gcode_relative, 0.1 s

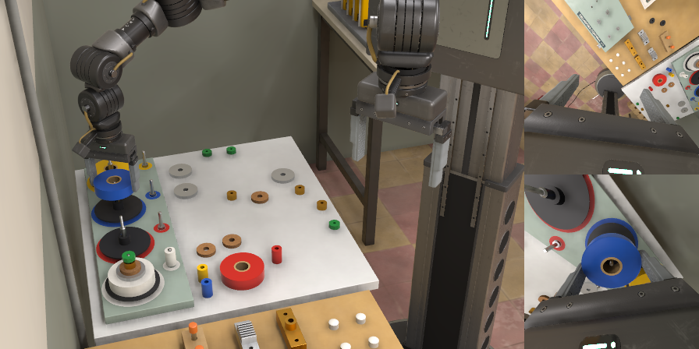R 495 -598 98, -1 0 -100, 35 -94 0, 91. L 603 142 468, 0 0 -100, 0 -100 0, 110. Base. Camera 1431 542 1041, -66 -51 -54, -60 80 -3

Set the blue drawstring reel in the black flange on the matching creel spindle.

T1 G91 G1 X0.1 Y-0.6 Z-10.5 A0.0 B0.0 C0.0 S81.5
